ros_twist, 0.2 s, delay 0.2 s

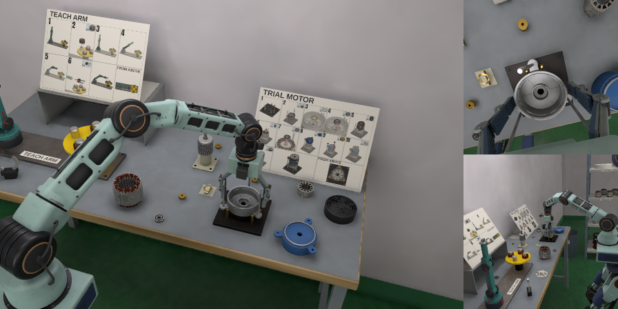R 562 -355 67, 0 -1 -100, 0 -100 1, 122. Base. Camera -420 -580 1057, 75 21 -63, 29 -96 3

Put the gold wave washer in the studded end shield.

twist: {linear: {x: 0.000, y: 0.000, z: 0.089}, angular: {x: 0.00, y: 0.00, z: 0.00}}
gripper: {position: 0.122}
cmd_vel: {linear: {x: 0.000, y: 0.000}, angular: {z: 0.00}}
